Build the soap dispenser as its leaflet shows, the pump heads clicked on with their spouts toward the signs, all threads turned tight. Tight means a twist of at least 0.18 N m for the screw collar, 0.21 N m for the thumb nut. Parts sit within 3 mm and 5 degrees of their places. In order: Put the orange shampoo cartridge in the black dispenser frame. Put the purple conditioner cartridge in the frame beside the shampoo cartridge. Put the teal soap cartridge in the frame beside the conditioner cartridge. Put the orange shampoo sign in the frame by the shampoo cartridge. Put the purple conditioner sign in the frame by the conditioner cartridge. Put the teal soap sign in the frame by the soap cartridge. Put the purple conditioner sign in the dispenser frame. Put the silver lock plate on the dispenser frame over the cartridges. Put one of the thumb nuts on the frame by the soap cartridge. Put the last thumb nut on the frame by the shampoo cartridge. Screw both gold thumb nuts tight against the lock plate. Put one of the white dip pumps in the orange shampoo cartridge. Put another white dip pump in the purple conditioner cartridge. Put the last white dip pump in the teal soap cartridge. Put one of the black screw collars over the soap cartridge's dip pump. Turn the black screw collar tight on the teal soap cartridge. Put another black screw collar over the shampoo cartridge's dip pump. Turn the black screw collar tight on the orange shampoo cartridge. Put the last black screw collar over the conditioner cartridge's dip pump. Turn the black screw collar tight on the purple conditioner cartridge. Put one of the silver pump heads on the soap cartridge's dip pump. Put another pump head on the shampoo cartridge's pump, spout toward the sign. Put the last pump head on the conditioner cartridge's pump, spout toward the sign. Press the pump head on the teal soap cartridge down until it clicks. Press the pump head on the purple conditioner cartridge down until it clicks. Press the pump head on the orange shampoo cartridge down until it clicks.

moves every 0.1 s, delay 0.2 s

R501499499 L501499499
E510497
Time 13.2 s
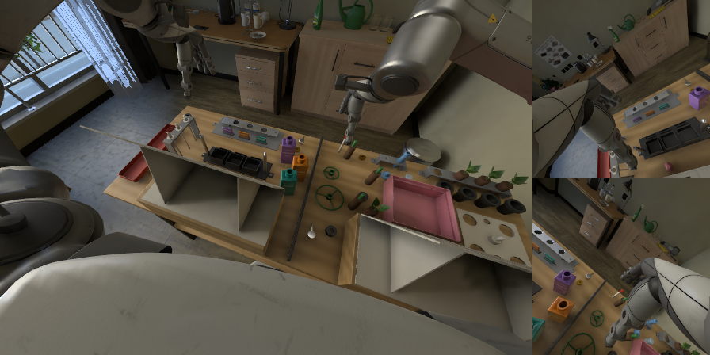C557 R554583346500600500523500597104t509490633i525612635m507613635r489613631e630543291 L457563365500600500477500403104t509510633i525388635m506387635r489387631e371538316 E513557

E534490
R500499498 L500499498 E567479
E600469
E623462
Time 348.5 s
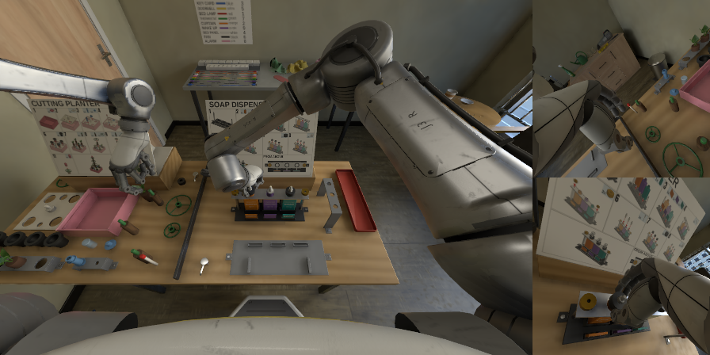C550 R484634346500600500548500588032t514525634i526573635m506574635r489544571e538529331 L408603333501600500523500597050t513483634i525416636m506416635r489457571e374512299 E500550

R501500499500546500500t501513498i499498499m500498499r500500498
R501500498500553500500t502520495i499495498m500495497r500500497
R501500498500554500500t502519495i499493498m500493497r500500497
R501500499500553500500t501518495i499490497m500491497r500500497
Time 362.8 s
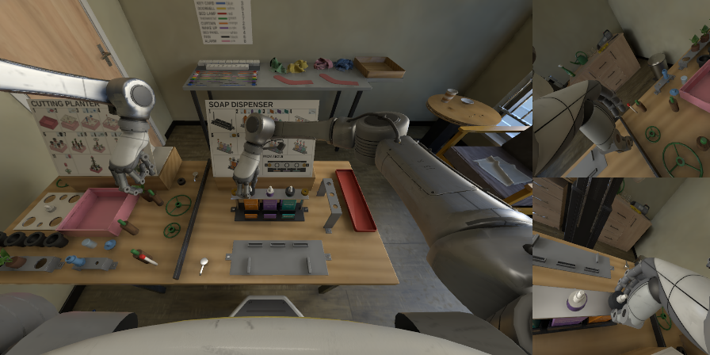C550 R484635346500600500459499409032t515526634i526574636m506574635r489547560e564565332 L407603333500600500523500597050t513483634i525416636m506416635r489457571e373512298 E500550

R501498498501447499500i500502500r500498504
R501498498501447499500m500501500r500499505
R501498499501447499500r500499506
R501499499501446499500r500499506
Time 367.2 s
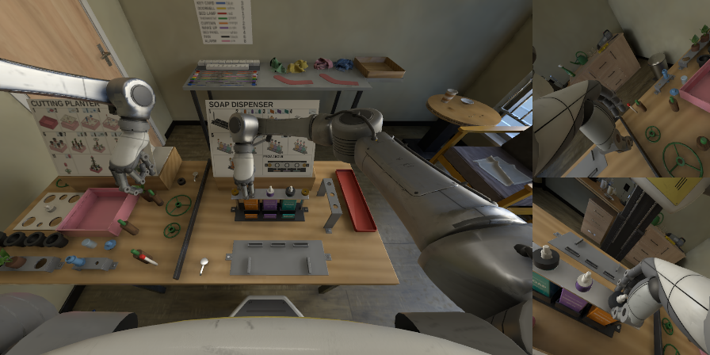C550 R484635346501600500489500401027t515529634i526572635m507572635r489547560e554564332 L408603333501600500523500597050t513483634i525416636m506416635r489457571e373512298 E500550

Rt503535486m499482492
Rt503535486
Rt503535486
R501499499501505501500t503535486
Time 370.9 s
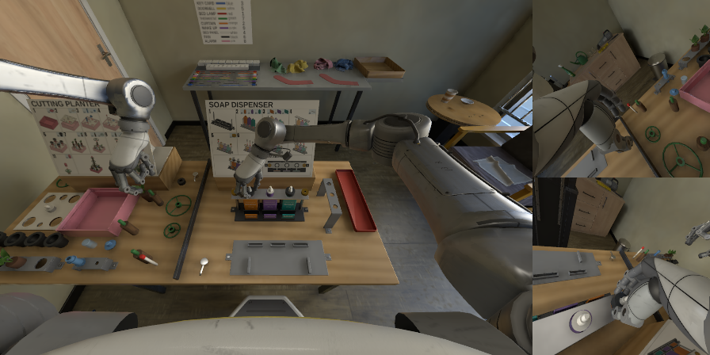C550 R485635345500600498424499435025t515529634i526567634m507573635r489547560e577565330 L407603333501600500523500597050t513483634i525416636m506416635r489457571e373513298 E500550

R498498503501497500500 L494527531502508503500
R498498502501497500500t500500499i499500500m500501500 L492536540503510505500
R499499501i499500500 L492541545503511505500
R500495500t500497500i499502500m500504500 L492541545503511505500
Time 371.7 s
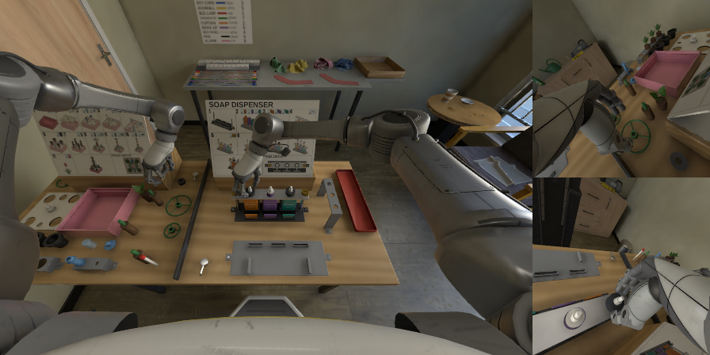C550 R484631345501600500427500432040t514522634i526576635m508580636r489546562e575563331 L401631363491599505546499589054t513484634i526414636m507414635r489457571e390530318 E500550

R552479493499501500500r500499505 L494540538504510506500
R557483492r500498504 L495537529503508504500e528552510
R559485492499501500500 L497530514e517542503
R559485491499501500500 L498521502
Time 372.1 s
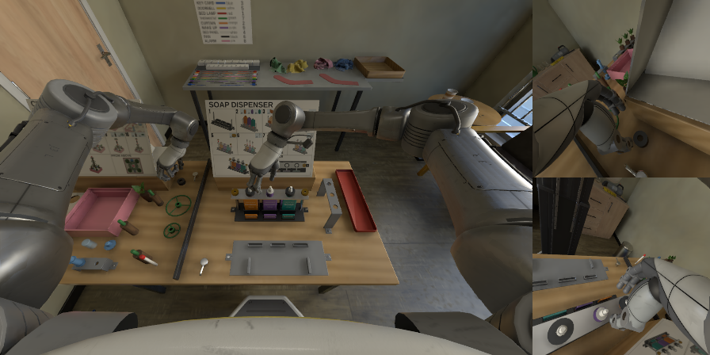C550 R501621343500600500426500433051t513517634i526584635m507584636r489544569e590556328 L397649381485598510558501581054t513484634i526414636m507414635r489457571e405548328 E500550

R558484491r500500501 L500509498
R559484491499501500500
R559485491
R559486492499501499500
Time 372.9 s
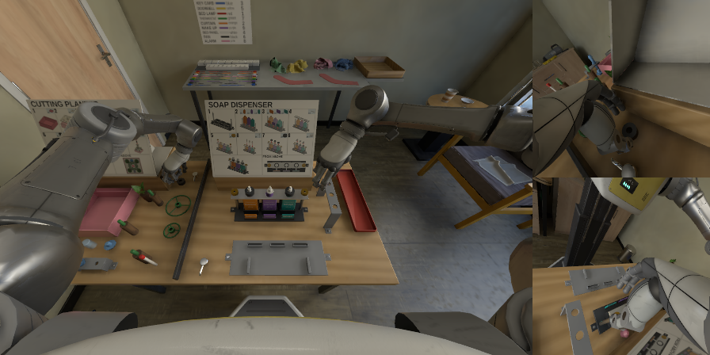C550 R551609337499600500424500435051t513517634i526584635m507584636r489543571e628545302 L396656383484598512560500580054t513484634i526414636m507414635r489457571e408559329 E500550

R559484491
R557485492499501499500
R554488493
R544494494500501500500e509492480
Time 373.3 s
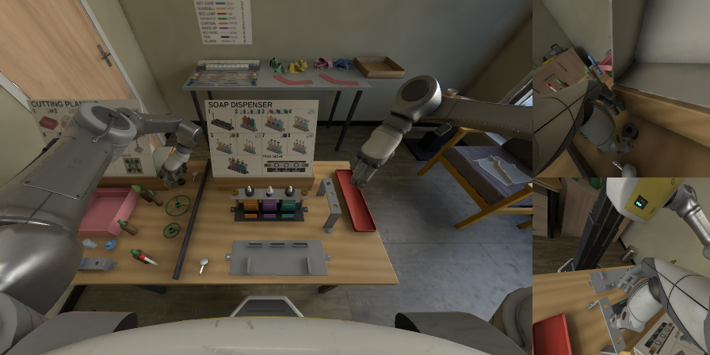C550 R576602333500600500423500436051t513517634i526584635m507584636r489543571e640539286 L396656384484598512560500580054t513484634i526414636m507414635r489457571e408559329 E500550

R527505496e504498491
R512511497e500501500
R503508498499500499500e498503505
R500501499e498502505
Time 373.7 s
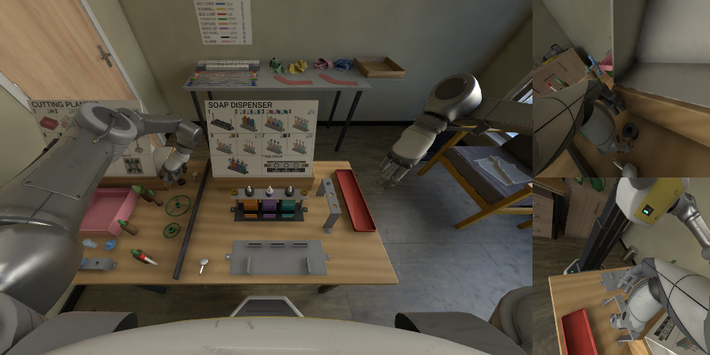C550 R591602332499600500422499437051t513517634i526584635m507584636r489543571e644536276 L396656384484598512560500580054t513484634i526414636m507414635r489457571e408560329 E500550

Re499502503
hold
hold
hold
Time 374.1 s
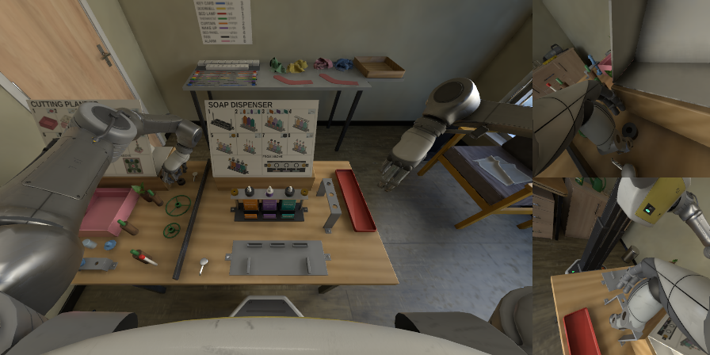C550 R592603331500600499422499437051t513517634i526584635m507584636r489543571e644536276 L396656384484598512560500580054t513484634i526414636m507414635r489457571e408559329 E500550

R497499499 L498499498
hold
R497499499
L499499498
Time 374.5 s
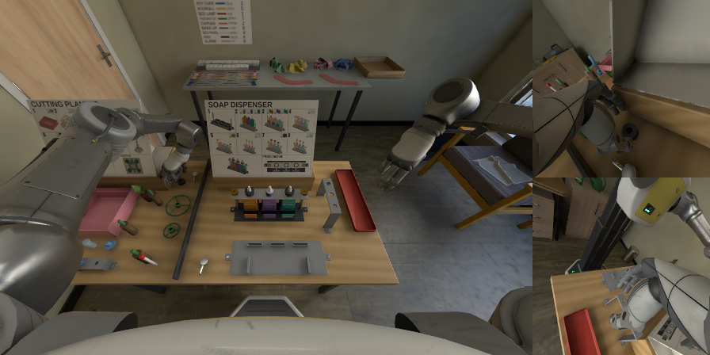C550 R592603331500600499422499437051t513517634i526584635m507584636r489543571e644536276 L396656383484598512560500580054t513484634i526414636m507414635r489457571e408559329 E500550

hold
hold
L500506498500500501500t501496501i500504500m500503501
L500513498501500501500t501495501i500505500m500504501
L500517498i500505500m500505500
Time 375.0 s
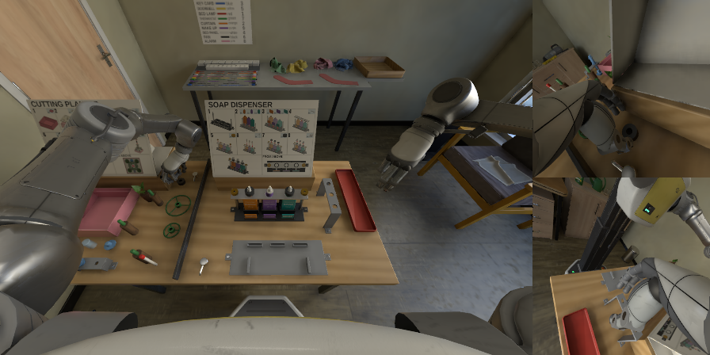C550 R591603331500600499422499437051t513517634i526584635m507584636r489543571e644536276 L396656383484598512560500580054t513484634i526414636m507414635r489457571e408559329 E500550

L499516498t501495500i500505500m500506500
L500515498t501495500i500505500m500506500
L500513499i500505500m500505500
L499508498t501496500i500506500m500506500
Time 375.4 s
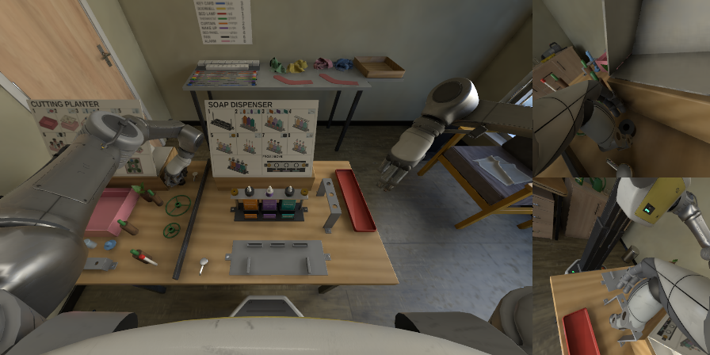C550 R591603331500600499422499437051t513517634i526584635m507584636r489543571e644536276 L396663383483598512560500580043t514479634i525420636m507419635r489457571e410565329 E500550

Lt501495500i500506500m500506500
Lt501495500i500506500m500506500
Lt500500499i500506500m500501500
Lt501494498i500502499m499503498
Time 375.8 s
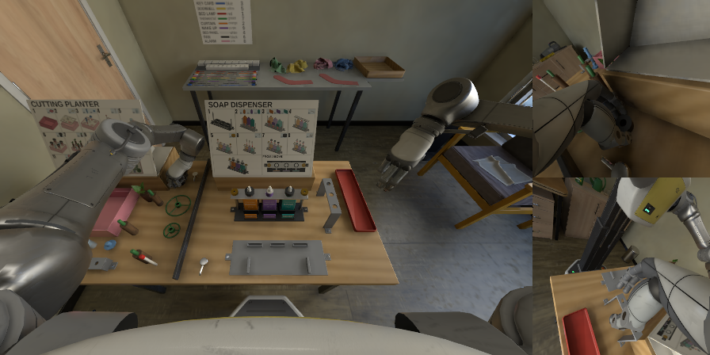C550 R591603331500600499422499437051t513517634i526584635m507584636r489543571e644536276 L396667383483598512560500580032t514474635i526427636m507426636r489457571e412569328 E500550

Lt501486496i499505498m499506497r500500498
Lt502479495i499507498m499509497r500500497
Lt501484497i499506498m500507498r500500497
Lt501485497i499507498r500500497
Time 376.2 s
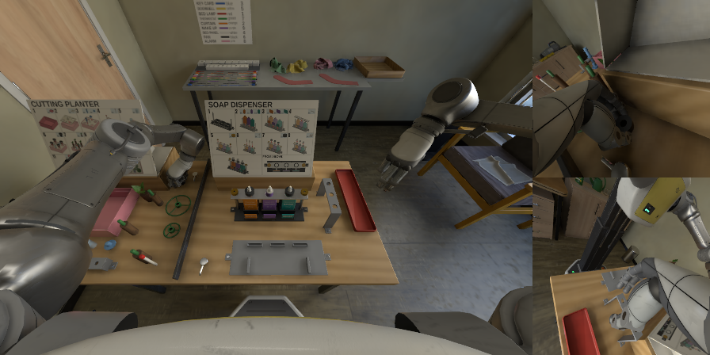C550 R591603331500600499422499437051t513517634i526584635m507584636r489543571e644536276 L396667383483598513560500580029t515474634i526429635m507428635r489457571e412569328 E500550

Lt501486497r500500497
L500497498t501485496i499508498m500508497r500500497
L500488498t501484496r500499497
L500477498t501484496r500499497
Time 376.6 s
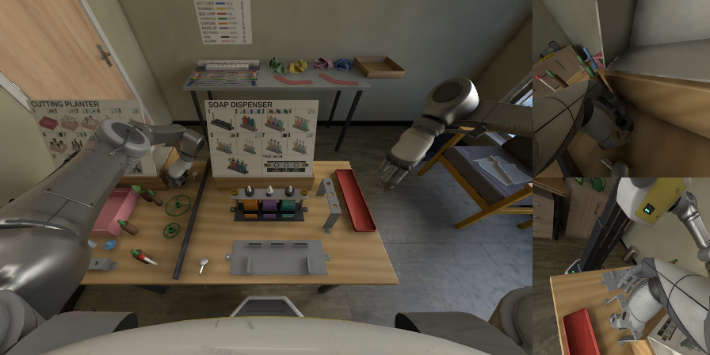C550 R591603331500600499422499437051t513517634i526584635m507584636r489543571e644536276 L396667383483598513560500580028t515472634i526428635m507428635r489456567e412569328 E500550

L501463495500498500500t501483496i498509498m500509497r500499497
L504453490500495499500t501481495r500499497
L510451480499490498500t501480495i498510498m499510497
L515455470499486498500t501480495i498510497r500499498
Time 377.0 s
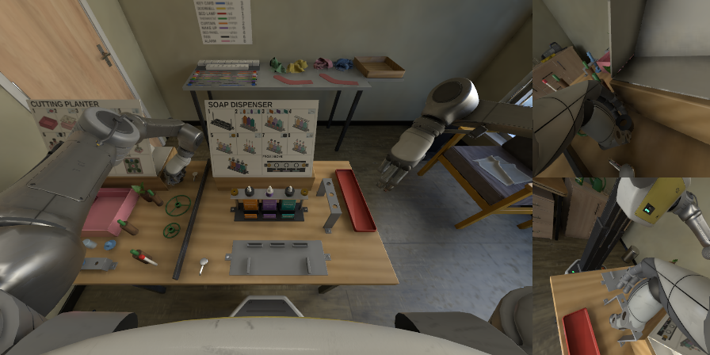C550 R591603331500600499422499437051t513517634i526584635m507584636r489543571e644536276 L397658382483598513559500580028t515472634i526429635m507428635r489455563e408559328 E500550

L519460464499482497500t501480495r500498499
L522464462499480497500t501480495
L525466461498479497500t501480494r500499500
L528468462498478497500t501480494e486478489
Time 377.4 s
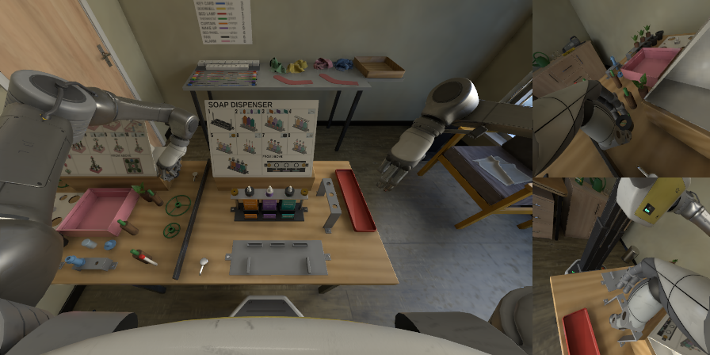C550 R591603331500600499422499437051t513517634i526584635m507584636r489543571e644536276 L403639371483598510543498590028t515472634i525429635m506428635r489454560e397542325 E500550

L534471465498477498500t501480494e491484492
R500499499 L540474470498476498500t501480494e495490495
L546479476498476498500t501480494
L551484481498476498500t500480494
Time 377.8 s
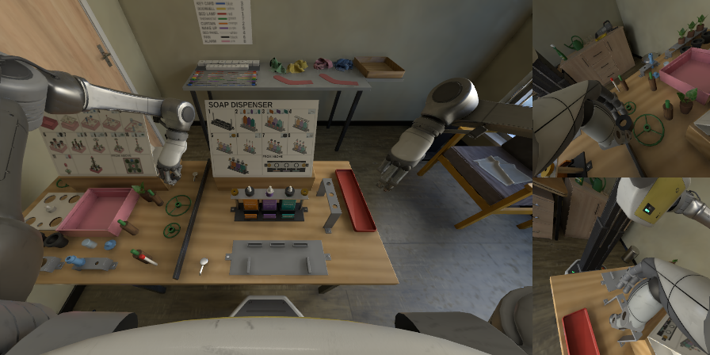C550 R591603331500600499422499437051t513517634i526584635m507584636r489543571e644536277 L415625356484599504513498599028t515472634i525429635m506428635r489453560e390531320 E500550

L554489487498477498500t500480495
L556492491498477499500t500480495
L557496495498478499500t500480495
L557499498498479499500t500480494e523508514
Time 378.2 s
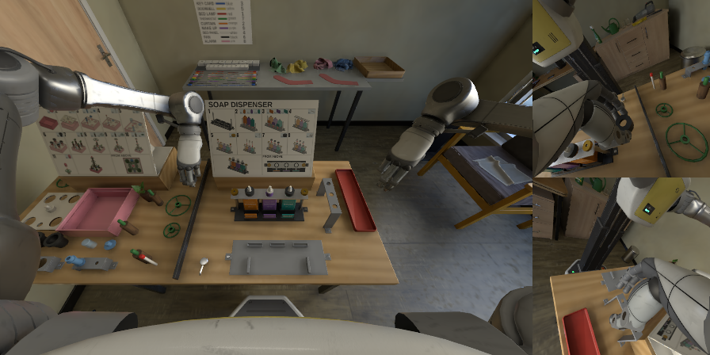C550 R591603332500600499422499437051t513517634i526584635m507584636r489543571e644536277 L436618347485599498479499598028t515472634i525428635m506428635r489453560e391530320 E500550

L558500499499479499500t500480494
L557500500499479500500t500480494
L557500500499479500500t500480494
L557499500499480500500t499480494m501509496
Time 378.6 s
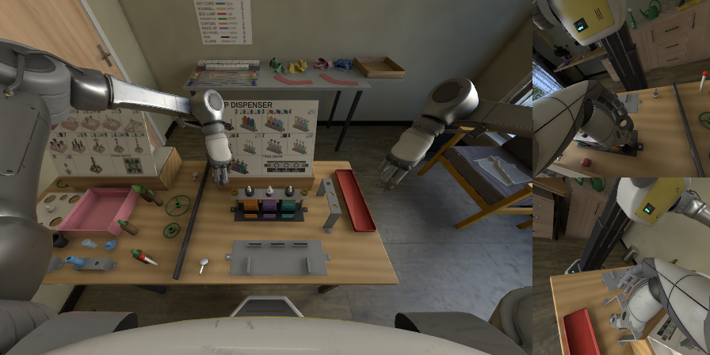C550 R591603332500600499422499437051t513517634i526584635m507584636r489543571e644536276 L461617346486599491450501587028t515472634i525429635m506428635r489453560e400532325 E500550

L557499500499480501500t499480494
L556501500499480501500t499480494
L550506499500482501500t499480495
L541510499500485501500t499480495e525507507
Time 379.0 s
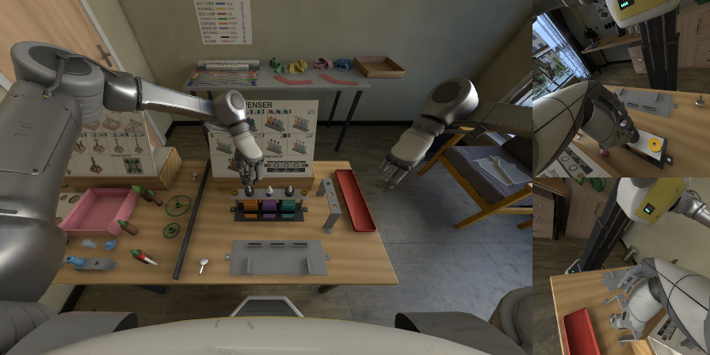C550 R591603331500600499422499437051t513517634i526584635m507584636r489543571e644536276 L485617346487598485427501568028t515472634i525429635m507428635r489453560e411535330 E500550

L523514499500491500500t499480495m499509497
L507515499t499480494
L500510499t499480494
Lt499480494
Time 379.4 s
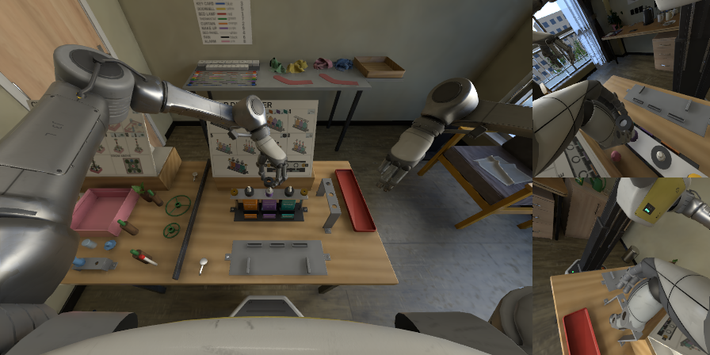C550 R591603331500600499422499437051t513517634i526584635m507584636r489543571e644536276 L502621346488597481414499552028t515472634i525429635m507428635r489453560e420537333 E500550

Lt499480494
Lt499481495
L499499499t499481495
Lt498481495
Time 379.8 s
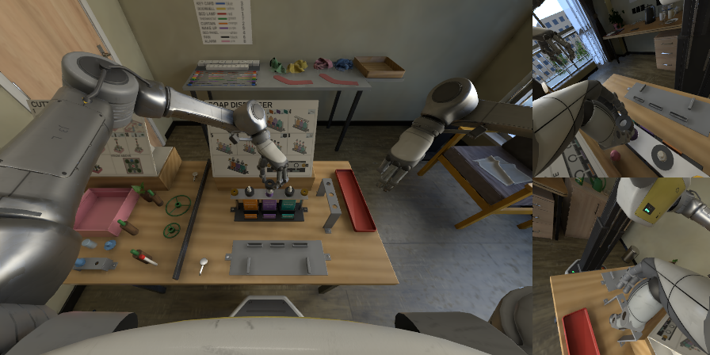C550 R591603331500600499422499437051t513517634i526584635m507584636r489543571e644536276 L502624346489598481414500551028t515472634i525429635m507428635r489453560e421539333 E500550

Lt498480494
Lt498480494
L499500499500500499500t498480494
L499500499501500498500t498481495
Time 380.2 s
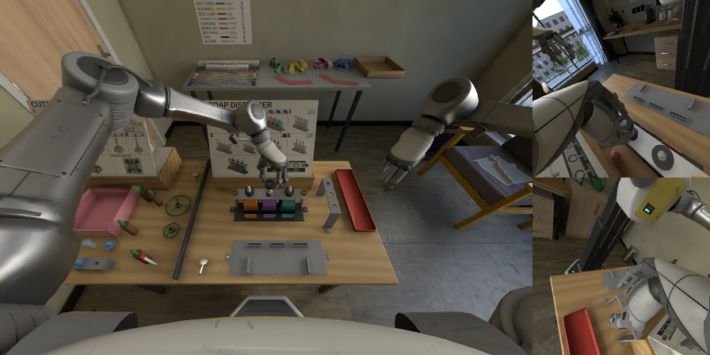C550 R591603331500600499422499437051t513517634i526584635m507584636r489543571e644536276 L502624346489598481414500551028t515472634i525429635m507428635r489453560e421539333 E500550

L499501499t498481495
L499504499t498481494
L499509499t498480494
L499512499t498480494
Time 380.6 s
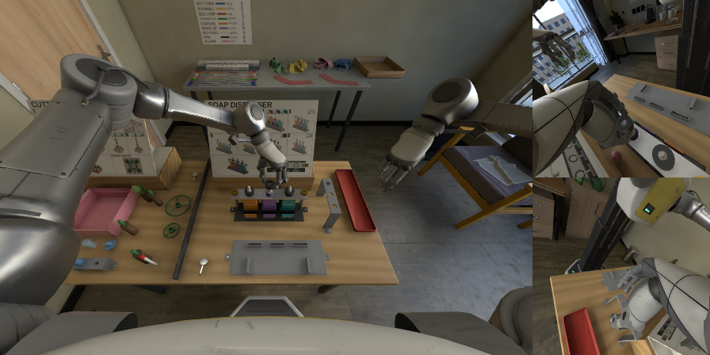C550 R591603331500600499422499437051t513517634i526584635m507584636r489543571e644536276 L502624346491598482414501551028t515472634i525429635m507428635r489453560e420540333 E500550

L499513499t498481495
L499512499t498481495
L499510499t497481495
L499508499t497481495
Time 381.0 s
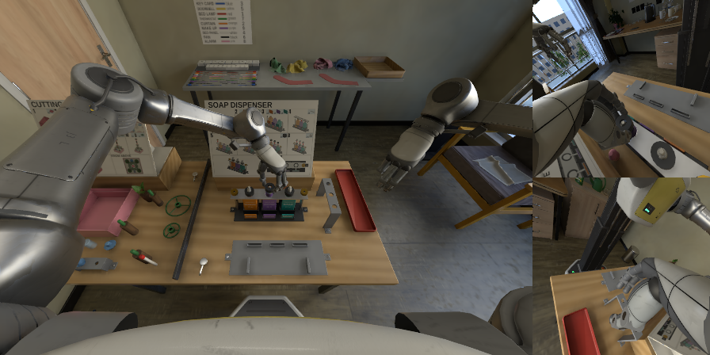C550 R591603331500600499422499437051t513517634i526584635m507584636r489543571e644536276 L502630346491598482414501551028t515472634i525429635m507428635r489453560e420543333 E500550

L499506498t497480494
Lt497480494
Lt497480494
Lt497480494
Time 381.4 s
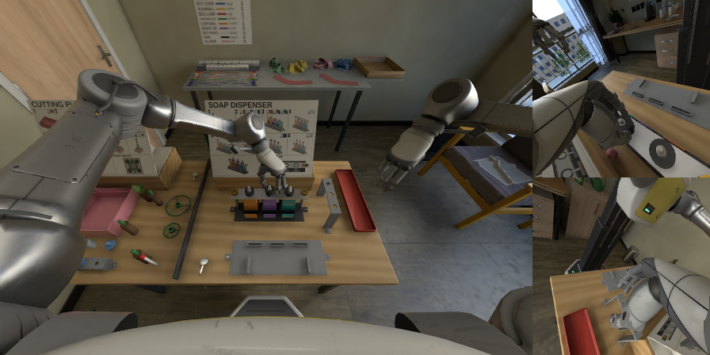C550 R591603332500600499422499437051t513517634i526584635m507584636r489543571e644536277 L503633346491598482414501551027t515472634i525429635m506429635r489453560e421546333 E500550

Lt497480494
L499499499t497480494m501507498
Lt497480494
Lt497480495
Lt497480495
Lt497480495
Lt497480494
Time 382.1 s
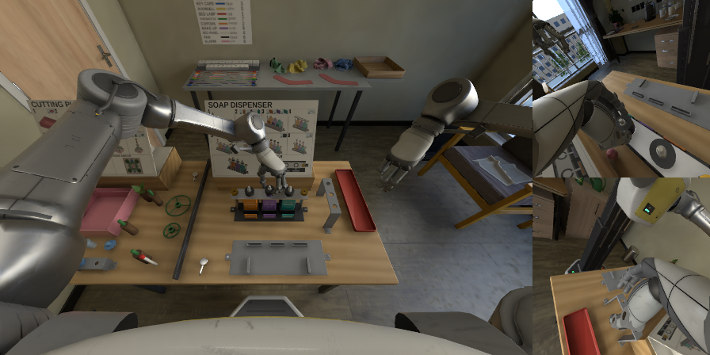C550 R591603332500600499422499437051t513517634i526584635m507584636r489543571e644536277 L502633346491598482414501551028t515473634i525429635m507428635r489453560e421546333 E500550

Lt497480494
Lt497480494
L499499499500502500500t496480495
L499500498500512499500t496481495
L499502498500525499500t496481495
L500501498500540500500t496481495
L500501497501552501500t496481495
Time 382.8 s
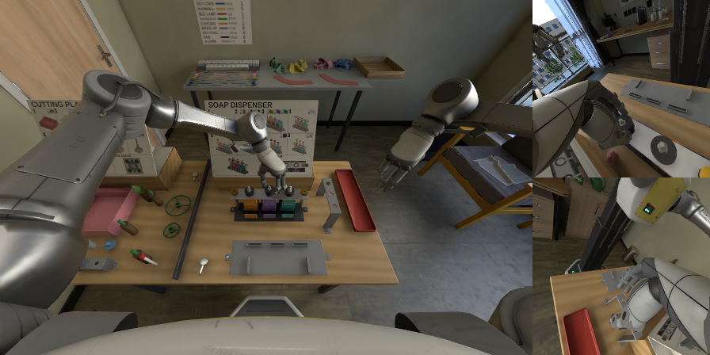C550 R591603332500600499422499437051t513517634i526584635m507584636r489543571e644536277 L502633346490598483421502561028t515473634i525429635m508428635r489453560e423546334 E500550

L500500497501557501500t496481495
L499500497500557501500t496481495
L498499497500557501500t496481495
L498499497501557501500t496481495e547485493
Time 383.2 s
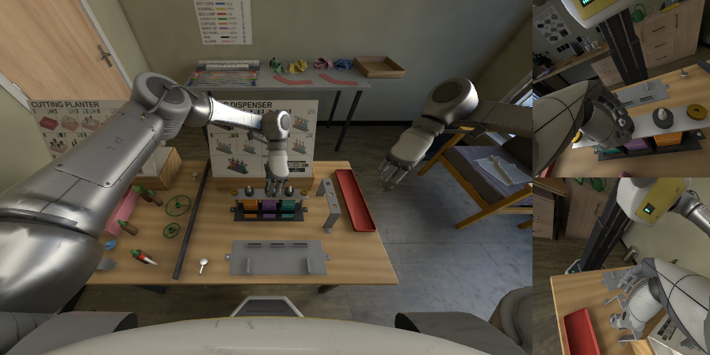C550 R591603332500600499422499437051t513517634i526584635m507584636r489543571e644536276 L502633346482598496484501599028t515473634i525429635m508428635r489453560e443548335 E500550

L498499498501558501500t496481495
L497499498501558501500t496481495
L497500498500558501500t496481495
L497499499500557501500t496481495
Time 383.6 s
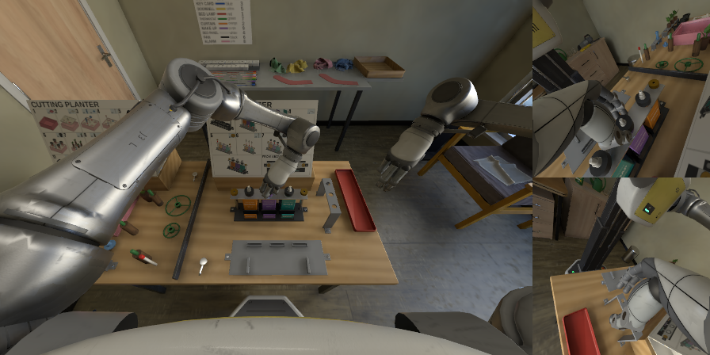C550 R591603332500600499422499437051t513517634i526584635m507584636r489543571e644536277 L502633346485598511563501577028t515473634i525429635m508428635r489453560e461541333 E500550

L497499500501557501500t496481495
L497499501501557501500t496481495e508469492
L497499501501556500500t496481495
L497499501500556500500t496481495e492474496
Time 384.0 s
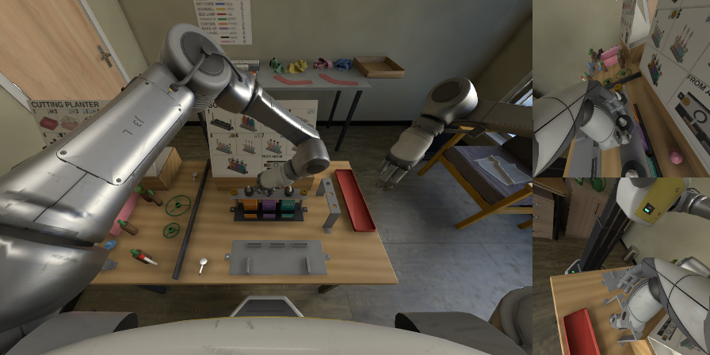C550 R591603332500600499422499437051t513517634i526584635m507584636r489543571e643536277 L501633346498598520600501503028t515473634i525429635m507428635r489453560e467529330 E500550

L497499502500557500500t496481495e478482501
L498499503501556500500t496481495m500507498
L499499503501556500500t496481495
L500499502501553500500t496481495i499508498
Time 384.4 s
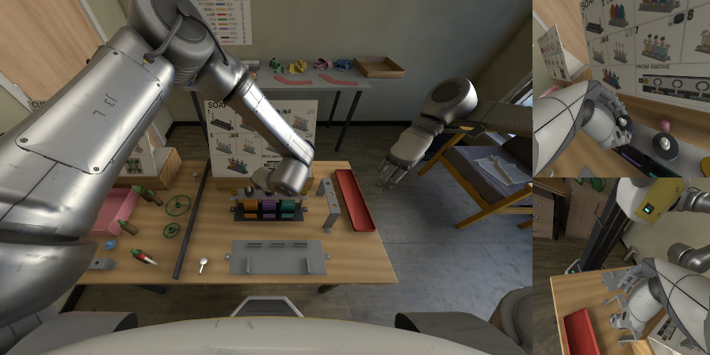C550 R591603332500600499422499437051t513517634i526584635m507584636r489543571e643536277 L501633347514598514568501427028t515473634i525429635m507428635r489453560e463518329 E500550

L500499501500543500500t496480495
L500499501500530500500t496480494
L500499500501515499500t496480494
Lt496480494
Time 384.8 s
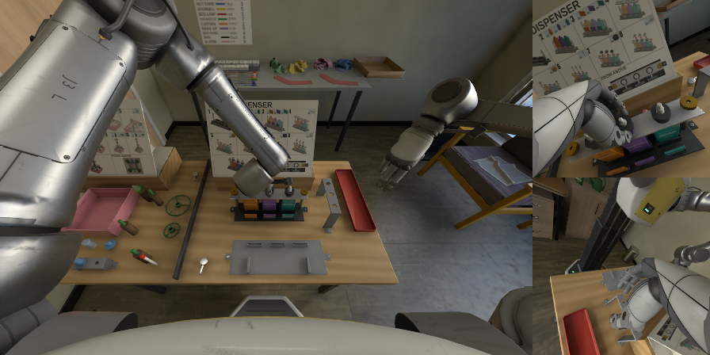C550 R591603332500600499422499437051t513517634i526584635m507584636r489543571e644536277 L502633346519598502504501400028t515473634i526429635m507429635r489453560e452510328 E500550

Lt496481494
Lt496481495
L499499500500498500500t497486497i499506498m500505499
L499499500499496500500t499496500i500502500m500501500
L500499500498492500500t500501500i500499500m500499500
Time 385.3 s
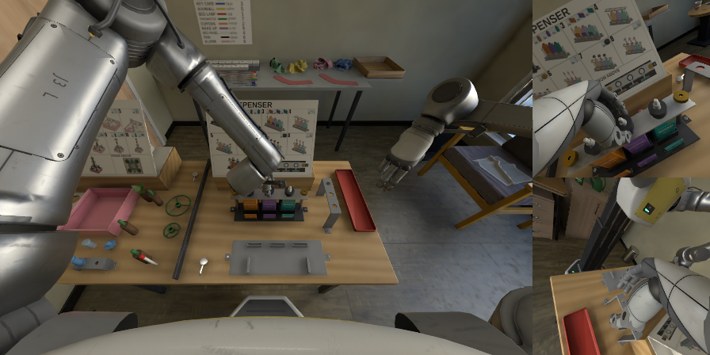C550 R591603332500600499422499437051t513517634i526584635m507584636r489543571e644536277 L502633346520598501495502400028t515473634i526429635m507428635r489453560e448510328 E500550

L500499500497484499500e511501499
L499500500496474500500i500499500m500499500
L499500500493461504500t500500499i500499500m500499500
L500499500491450506500t500502500i500496500m500496500
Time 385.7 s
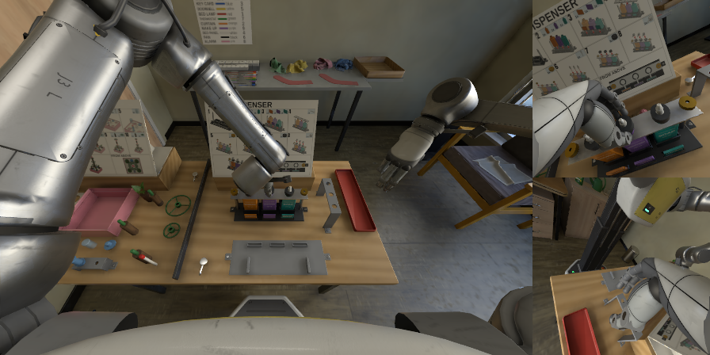C550 R591603332500600499422499437051t513517634i526584635m507584636r489543571e644536277 L502633347520598501512498401032t514476634i526428635m507427635r489453560e451510328 E500550

L502499499492445507500t500502500i500494500m500494500r500502504
L501500498493443508500r500501505
L500500497494443508500r500501506
L500500497495443507500t500499500r500501506
